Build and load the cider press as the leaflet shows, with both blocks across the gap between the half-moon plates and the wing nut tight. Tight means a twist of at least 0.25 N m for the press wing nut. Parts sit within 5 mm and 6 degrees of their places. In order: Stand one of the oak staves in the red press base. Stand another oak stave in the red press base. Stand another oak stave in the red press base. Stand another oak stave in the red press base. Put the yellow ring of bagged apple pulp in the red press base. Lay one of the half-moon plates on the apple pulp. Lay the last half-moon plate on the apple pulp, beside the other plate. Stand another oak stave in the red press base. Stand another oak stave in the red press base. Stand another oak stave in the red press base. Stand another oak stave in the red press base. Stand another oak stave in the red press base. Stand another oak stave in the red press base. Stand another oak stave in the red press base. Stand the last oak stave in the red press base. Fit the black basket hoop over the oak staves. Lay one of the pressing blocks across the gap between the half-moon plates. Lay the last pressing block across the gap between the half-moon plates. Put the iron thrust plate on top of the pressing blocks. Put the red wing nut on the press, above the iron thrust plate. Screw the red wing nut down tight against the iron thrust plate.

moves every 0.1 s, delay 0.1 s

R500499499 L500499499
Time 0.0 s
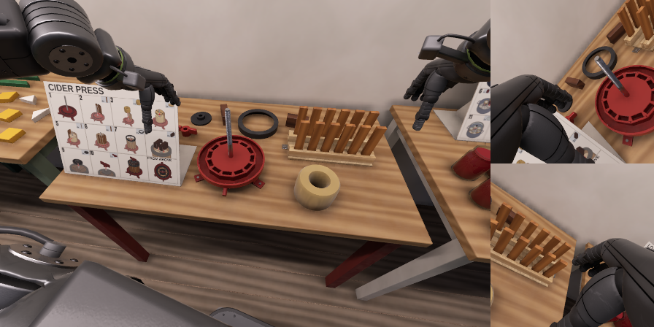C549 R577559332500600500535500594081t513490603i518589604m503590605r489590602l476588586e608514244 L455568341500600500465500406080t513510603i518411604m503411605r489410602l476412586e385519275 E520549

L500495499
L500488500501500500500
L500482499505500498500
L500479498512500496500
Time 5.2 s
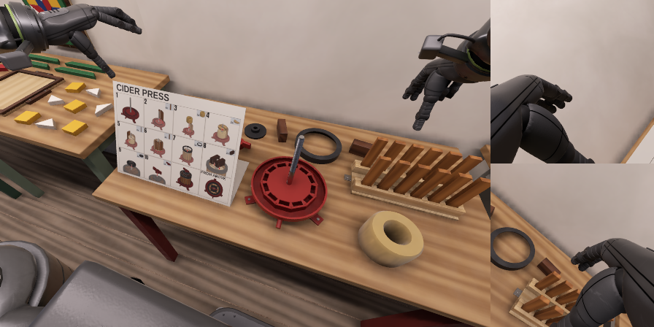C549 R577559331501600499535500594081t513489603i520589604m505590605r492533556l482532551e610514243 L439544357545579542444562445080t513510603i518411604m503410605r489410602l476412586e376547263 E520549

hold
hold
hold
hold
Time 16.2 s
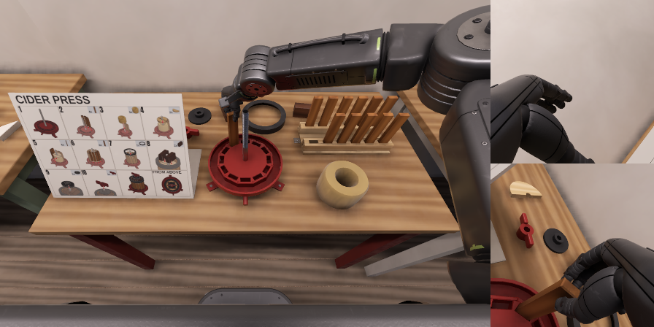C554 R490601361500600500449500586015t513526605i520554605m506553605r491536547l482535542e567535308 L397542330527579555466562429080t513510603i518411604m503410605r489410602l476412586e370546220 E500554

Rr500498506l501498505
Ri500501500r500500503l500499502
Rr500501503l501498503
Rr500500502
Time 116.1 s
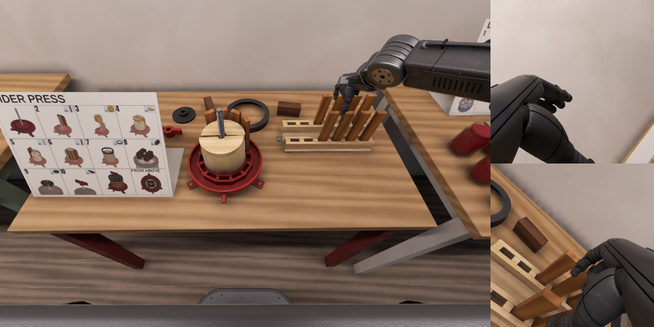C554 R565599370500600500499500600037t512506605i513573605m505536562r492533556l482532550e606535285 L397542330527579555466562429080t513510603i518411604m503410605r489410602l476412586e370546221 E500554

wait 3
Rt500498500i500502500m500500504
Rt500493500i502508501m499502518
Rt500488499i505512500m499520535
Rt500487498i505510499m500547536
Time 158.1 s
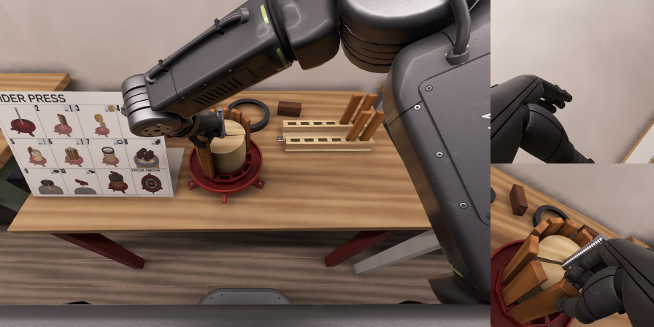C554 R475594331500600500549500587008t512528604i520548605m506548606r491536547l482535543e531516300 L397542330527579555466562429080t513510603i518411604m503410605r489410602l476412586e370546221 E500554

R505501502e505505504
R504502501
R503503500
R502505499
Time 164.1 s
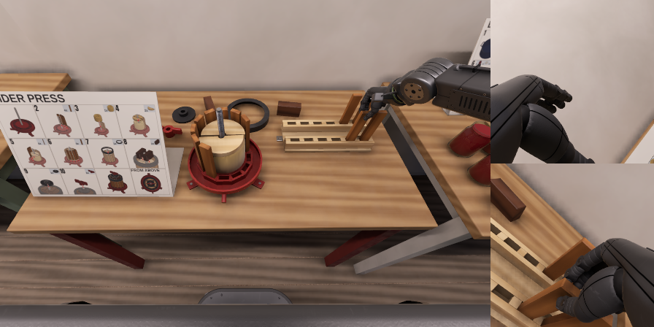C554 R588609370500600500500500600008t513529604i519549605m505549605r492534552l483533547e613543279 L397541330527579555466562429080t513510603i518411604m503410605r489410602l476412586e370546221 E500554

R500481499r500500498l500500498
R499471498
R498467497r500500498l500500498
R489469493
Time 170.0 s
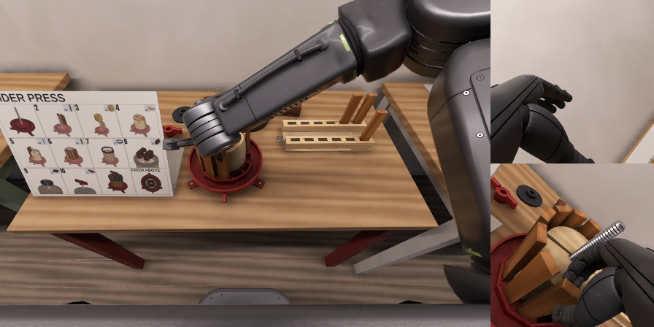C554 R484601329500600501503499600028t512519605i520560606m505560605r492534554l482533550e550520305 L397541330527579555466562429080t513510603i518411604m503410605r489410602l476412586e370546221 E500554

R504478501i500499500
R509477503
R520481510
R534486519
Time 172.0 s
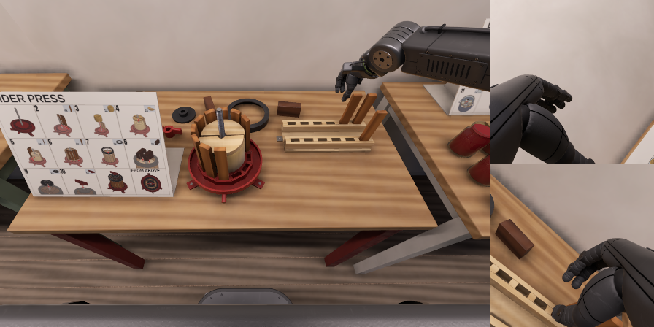C554 R575598383500600499499501600028t512519605i520559606m505560605r492534555l482533550e601538291 L397541330527579555466562429080t513510603i518411604m503410605r489410602l476412586e370546221 E500554

R538511522
R521518513
R509523505t500506500i500494500m500495500
R502524501
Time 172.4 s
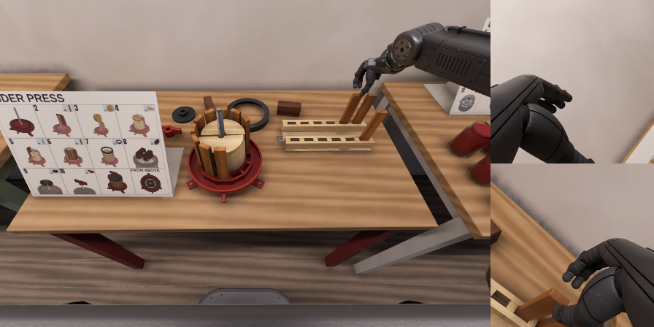C554 R588602390500600500499500600027t512519605i520559606m505559605r492534555l482533550e599544294 L397541330527579555466562429080t513510603i518411604m503410605r489410602l476412586e370546221 E500554

R500518500t500506500i500494500m500495500
Rt500505500i500494500m500495500
R499504499t500505500i500494500m500495500
Rt500505500i500493500m500495500
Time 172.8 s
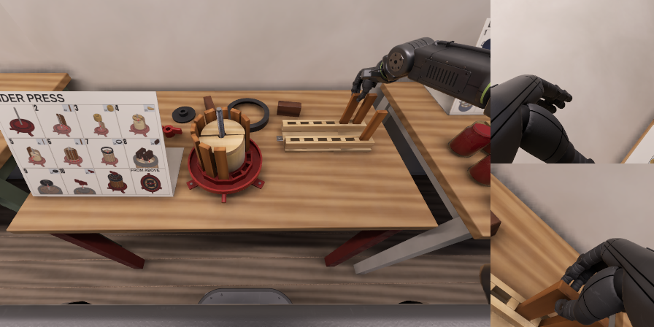C554 R588608391500600500499500600012t512527605i520550606m505552605r492534555l482533550e598546295 L397541330527579555466562429080t513510603i518411604m503410605r489410602l476412586e370546221 E500554

Rt500501500i500498499m500495500
Rt501503499i500497499m500499500
Rt501508498i499495499m500499499
Rt501513496i499493498m500497498r500500498l500500498
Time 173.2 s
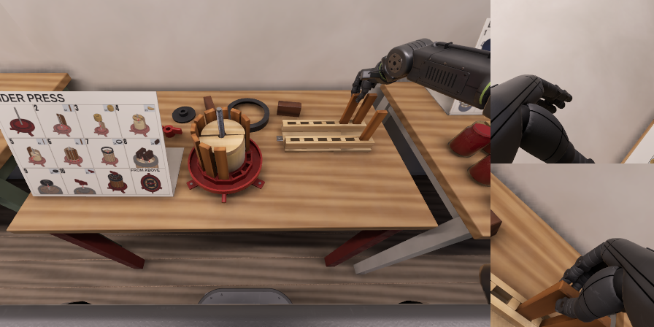C554 R588608391500600500499500600009t512527605i520548606m505550606r492534555l482533550e598546295 L397541330527579555466562429080t513510603i518411604m503410605r489410602l476412586e370546221 E500554

Rt502515495i498491497m500495497l501500498
Rr500500497
R501498499l501500498
R501490499r500500498
R500480499r500500498l500500498
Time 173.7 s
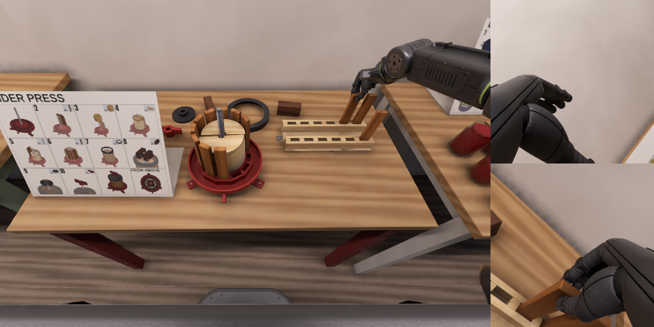C554 R588608391500600500499500600007t512529605i520548606m505549605r492534552l483533547e598546295 L397541330527579555466562429080t513510603i518411604m503410605r489410602l476412586e370546221 E500554

R500471498e500484500
R498466497r499500498l500500498e501483497
R489470491500499500500e504481494
R477477483499498500500
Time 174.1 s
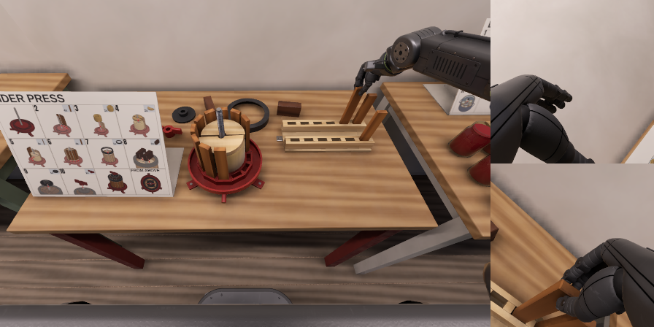C554 R587599390500600501499499600007t512529605i520548606m505550605r492533550l482533545e599541293 L397541330527579555466562429080t513510603i518411604m503410605r489410602l476412586e370546220 E500554

R461483472500495500500r500501499l500501499
R447487462500492500500
R436490455500489500500e510481485
R430492451499488501500e506483489
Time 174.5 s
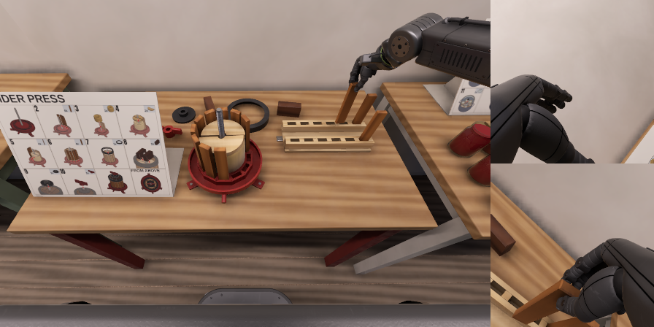C554 R574594382501600501493499600007t512529605i520548606m505550605r492534548l482534544e603535288 L397542330527579555466562429080t513510603i518411604m503410605r489410602l476412586e370546220 E500554

R428494449499487501500r500501499l500501499e501485494
R427496448499487501500e497487498
R427497448499486500500e492488503
R426497448499486501500e487489508
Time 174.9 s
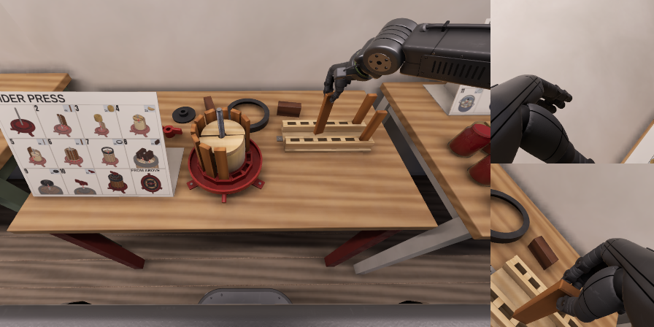C554 R551592366501600501479499598007t512529605i520548606m505550605r492535548l482535543e603530287 L397541330527579555466562429080t513510603i518411604m503410605r489410602l476412586e370546221 E500554

R426498449499487501500e481489513
R426498449499487501500r500501499e476490517
R426499449499487501500e471490520
R427500449499487501500e465490522
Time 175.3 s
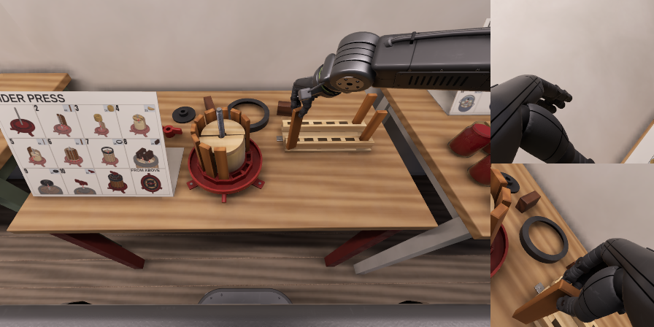C554 R523591348501600501464500593007t512529605i520548606m505550605r492536547l482535543e596526292 L397541330527579555466562429080t513510603i518411604m503410605r489410602l476412586e370546221 E500554

R429500451500487501500e460491523
R432501454500488501500e456492523
R443501462499491500500
R456502472499494500500
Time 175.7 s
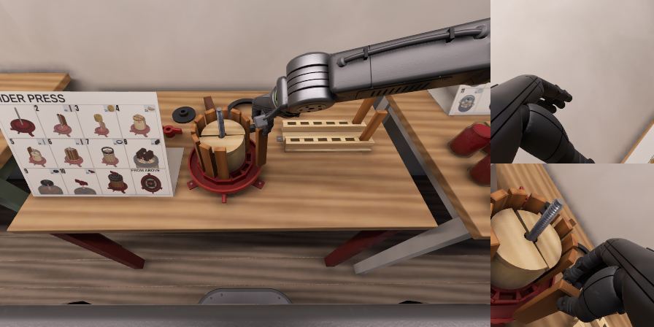C554 R501591333501600501452500588007t512529605i520548606m505550605r492536547l482535543e583523299 L397542330527579555466562429080t513510603i518411604m503410605r489410602l476412586e370546221 E500554

R471504488
R482506500
R491505505
hold
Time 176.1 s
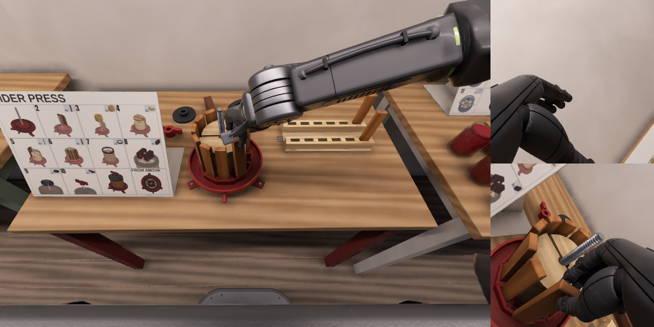C554 R493593331501600500450501586007t512529605i520548606m505550605r492536547l482535543e576524302 L397542330527579555466562429080t513510603i518411604m503410605r489410602l476412586e370546221 E500554

hold
hold
hold
R501499499501501501500
R500500500501504502500
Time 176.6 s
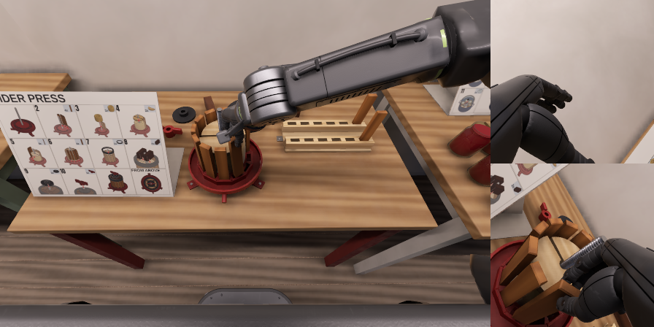C554 R492593332501600500449500586007t512529605i520548606m505550605r492536547l482535543e576524303 L397542330527579555466562429080t513510603i518411604m503410605r489410602l476412586e370546221 E500554

R500500501501507502500
R499501501500509502500
R499501501500508502500
R499502500
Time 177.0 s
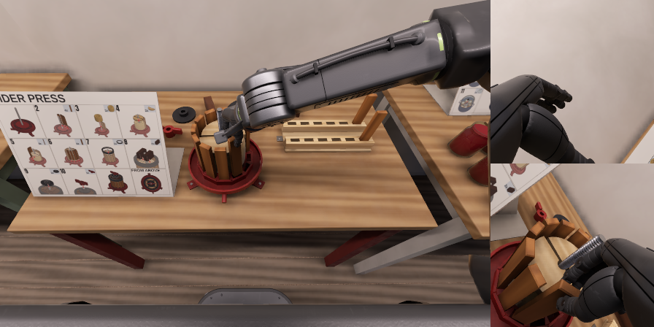C554 R492594332498600501457499590007t512529605i520548606m505550605r492536547l482535543e574525303 L397542330527579555466562429080t513510603i518411604m503410605r489410602l476412586e370546221 E500554

R501504500
R501505499t503513496i498491496m500495498
R502506499
R502506499
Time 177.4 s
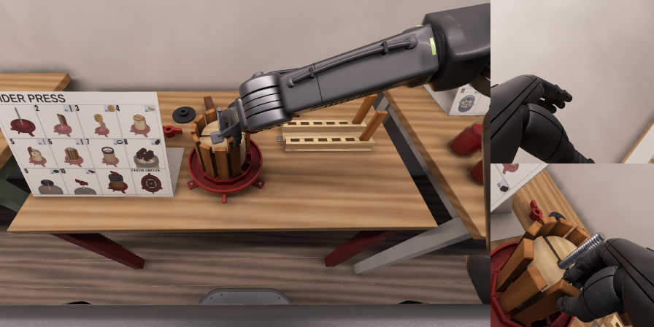C554 R492595332498600501459498591007t512529605i520547606m505550605r492536547l482535543e574526304 L397542330527579555466562429080t513510603i518411604m503410605r489410602l476412586e370546221 E500554

R503507498501500501500
R501499499500500500500
R500498500500500500500
hold
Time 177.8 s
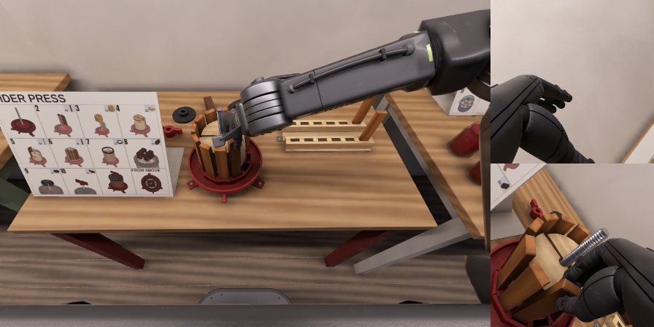C554 R492596332497600501459498591007t513528605i520547606m506550605r492536547l482535543e574527304 L397542330527579555466562429080t513510603i518411604m503410605r489410602l476412586e370546221 E500554

hold
R501498498
hold
R501498499
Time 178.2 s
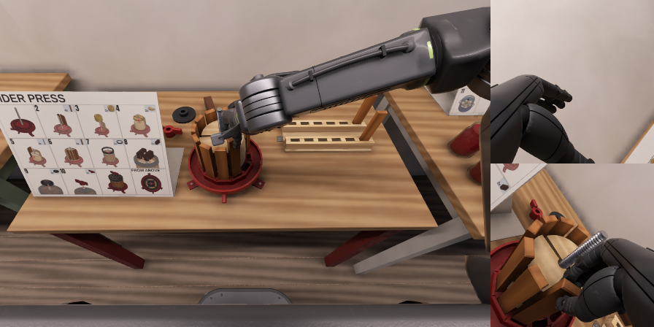C554 R492596332497600501459498591007t513528605i520547606m506550605r492536547l482535543e574527304 L397542330527579555466562429080t513510603i518411604m503410605r489410602l476412586e370546221 E500554

R501496499
R501494499
hold
hold
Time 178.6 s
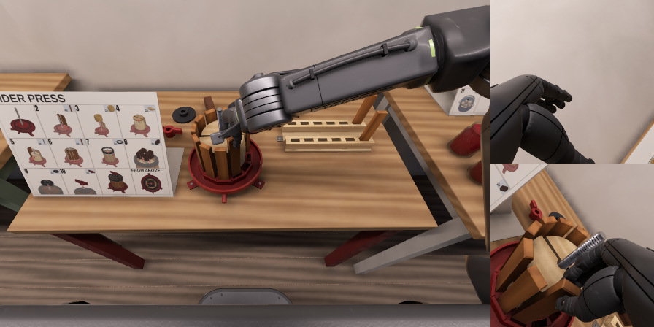C554 R492594332497600501459498591007t513528605i520547606m506550605r492536547l482535543e575526304 L397542330527579555466562429080t513510603i518411604m503410605r489410602l476412586e370546221 E500554

R501498499
hold
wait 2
R502501499
R504502498
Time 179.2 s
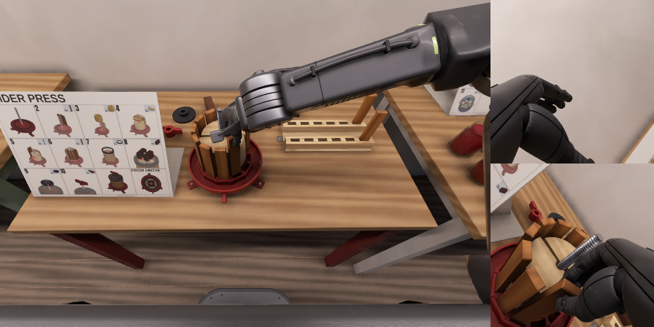C554 R492594332497600501459498591007t513528605i520547606m506550605r492536547l482535543e575526304 L397542330527579555466562429080t513510603i518411604m503410605r489410602l476412586e370546221 E500554

R504504498
R503504498
R502504499
R501505499
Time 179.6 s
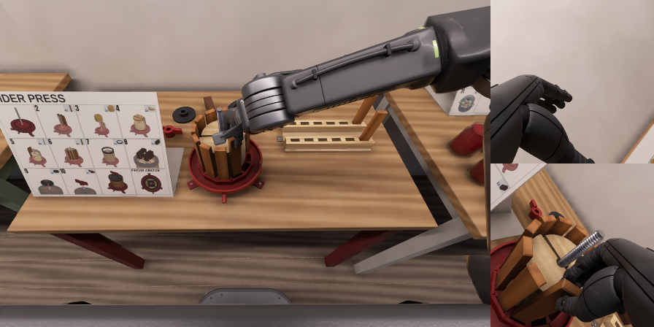C554 R492595332497600501459498591007t513528605i520547606m506550605r492536547l482535543e575527304 L397542330527579555466562429080t513510603i518411604m503410605r489410602l476412586e370546221 E500554

R501506499
R501506499
R501506499
R501506499
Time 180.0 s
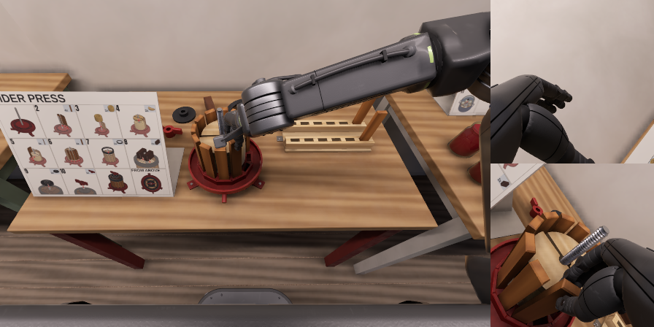C554 R492597332497600501459498591007t513528605i520547606m506550605r492536547l482535543e575528304 L397542330527579555466562429080t513510603i518411604m503410605r489410602l476412586e370546221 E500554

R501507499
R501507499
R501507499501500500500
R501506499
